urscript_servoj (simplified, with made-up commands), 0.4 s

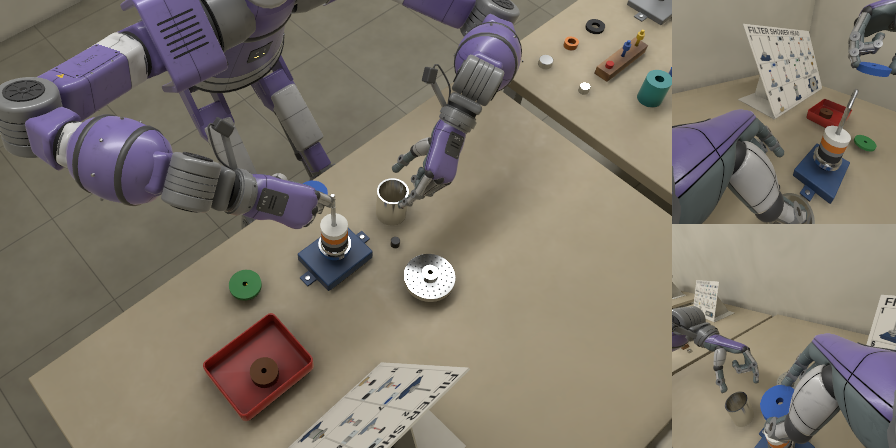R joints -16 115 58 102 144 -52 5, 492 -159 246, -32 55 -77, 87 50 0, 25, tips 16 18 124, 15 74 125, 7 44 66, -10 41 59. L joints 91 45 -49 111 87 -62 38, 495 23 127, -32 -56 -77, -87 50 0, 42, tips 15 -8 125, 15 -86 125, 7 -43 74, -10 -40 66. Torso joints 313. Base. Camera 1044 -469 1142, -45 29 -84, 57 82 -2
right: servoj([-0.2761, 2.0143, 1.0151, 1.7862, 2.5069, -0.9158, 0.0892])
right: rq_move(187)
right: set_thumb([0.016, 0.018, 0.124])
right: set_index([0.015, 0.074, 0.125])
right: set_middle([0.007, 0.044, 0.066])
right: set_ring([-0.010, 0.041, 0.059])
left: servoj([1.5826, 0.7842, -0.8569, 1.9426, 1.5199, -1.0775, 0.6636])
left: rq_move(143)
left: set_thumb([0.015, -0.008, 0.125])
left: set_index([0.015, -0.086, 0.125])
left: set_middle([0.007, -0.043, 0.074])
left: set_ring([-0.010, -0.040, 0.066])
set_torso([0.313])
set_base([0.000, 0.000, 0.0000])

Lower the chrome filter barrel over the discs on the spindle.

right: servoj([-0.3123, 2.0834, 1.0023, 1.8369, 2.4905, -0.7919, 0.1310])
right: rq_move(227)
right: set_thumb([0.016, 0.024, 0.123])
right: set_index([0.015, 0.067, 0.124])
left: servoj([1.4786, 0.8809, -0.8258, 1.9727, 1.5683, -1.0317, 0.5609])
left: rq_move(142)
left: set_thumb([0.015, -0.007, 0.125])
